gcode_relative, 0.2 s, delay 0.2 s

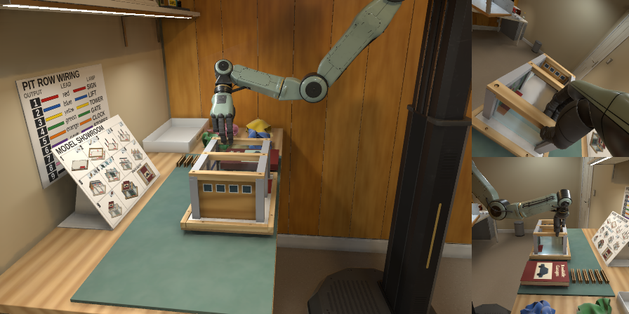R 630 42 197, -4 2 -100, 6 100 2, 18, tips 20 36 149, 31 73 150, 8 73 150, -13 52 68. Base. Camera 511 1240 581, 7 -93 -36, -100 -7 -3

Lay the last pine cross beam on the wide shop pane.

G91 G1 X0.0 Y0.0 Z0.0 A0.0 B0.0 C0.0 S24.1
M100 (thumb) -0.7 -6.8 1.2
M100 (index) 0.4 4.6 0.7
M100 (middle) 0.3 4.9 1.0
